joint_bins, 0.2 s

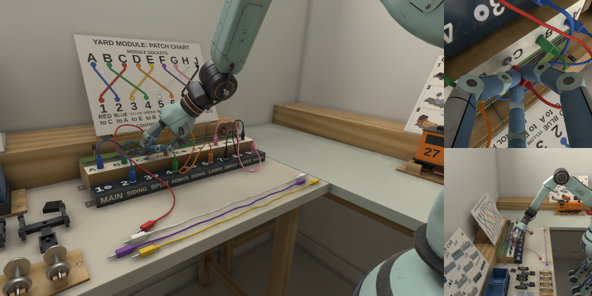R joints 1 37 104 94 32 -132, 597 116 97, 48 51 -71, 49 51 70, 4, tips 0 -5 144, 13 5 146, -10 4 146. Torso joints 271. Base. Camera -39 349 326, 76 -56 -33, -58 -81 4

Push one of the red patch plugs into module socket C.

128 130 125 127 128 129 0 128 128 128 128 128 128 128 128 128 128 128 128 128
